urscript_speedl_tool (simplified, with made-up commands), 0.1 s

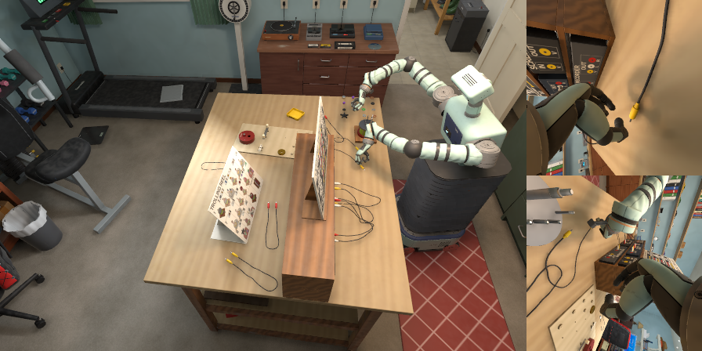R 459 1197 1536, -70 72 -1, 1 0 -100, 10, tips 15 23 91, 14 55 92, 6 36 62. L 501 1374 1242, 25 82 -52, 90 0 43, 10, tips 15 -24 91, 14 -56 92, 5 -37 62. Base. Camera 1413, -5 76 65, 100 6 0

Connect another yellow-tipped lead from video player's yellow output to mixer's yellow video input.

right: speedl(in_tool([0.000, 0.000, 0.000, 0.00, 0.00, 0.00]), a=5)
right: rq_move(222)
right: set_thumb([0.000, 0.000, 0.000])
right: set_index([0.000, 0.000, 0.000])
right: set_middle([0.000, 0.000, 0.000])
left: speedl(in_tool([0.004, 0.003, 0.008, 0.00, 0.00, 0.00]), a=5)
left: rq_move(224)
left: set_thumb([0.000, 0.000, 0.000])
left: set_index([0.000, 0.000, 0.000])
left: set_middle([0.000, 0.000, 0.000])
set_base([0.000, 0.000, 0.00])
